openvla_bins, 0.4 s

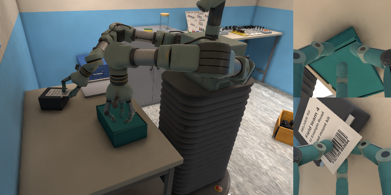R -411 -24 1077, -67 65 37, 75 57 34, 23, tips 0 -24 146, 15 9 146, -14 8 146. L -96 77 758, -3 86 50, -88 21 -42, 28, tips 0 22 147, 19 -11 147, -19 -11 147. Base. Camera 602, 3 -87 -50

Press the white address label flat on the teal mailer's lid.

127 125 127 128 128 128 25 128 128 128 124 126 128 131 126 128 128 128 128 128 128 128 50 128 128 128 128 128 128 128 128 128 128 128 128
